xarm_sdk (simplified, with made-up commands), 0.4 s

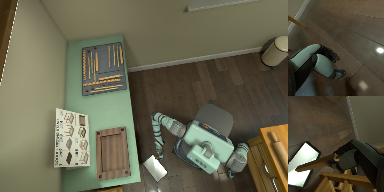R 369 -273 329, 29 -18 -94, 55 84 1, 10, tips 15 29 105, 19 55 108, 3 48 104. L 118 399 223, -16 -12 -98, -80 -56 20, 32, tips 13 -17 104, 18 -60 105, 3 -63 105. Base. Camera 554 -188 2300, -32 -27 -91, -54 84 -6
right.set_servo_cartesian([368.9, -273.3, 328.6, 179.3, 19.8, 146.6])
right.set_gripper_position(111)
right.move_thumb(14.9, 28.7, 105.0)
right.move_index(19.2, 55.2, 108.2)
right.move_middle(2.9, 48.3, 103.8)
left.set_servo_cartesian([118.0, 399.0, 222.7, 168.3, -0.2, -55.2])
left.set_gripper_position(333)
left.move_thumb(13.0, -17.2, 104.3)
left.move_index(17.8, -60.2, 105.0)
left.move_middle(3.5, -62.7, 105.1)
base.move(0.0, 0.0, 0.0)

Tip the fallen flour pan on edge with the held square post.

right.set_servo_cartesian([376.5, -259.9, 303.0, 174.6, 15.8, 147.0])
right.set_gripper_position(0)
right.move_thumb(17.6, 47.6, 97.9)
right.move_index(17.4, 41.0, 104.5)
right.move_middle(3.3, 45.7, 102.6)
left.set_servo_cartesian([117.3, 398.5, 221.7, 168.3, -0.2, -55.2])
left.move_thumb(13.1, -16.5, 104.5)
left.move_index(17.8, -60.1, 105.1)
left.move_middle(3.4, -62.5, 105.1)
base.move(0.1, 0.1, 0.0)
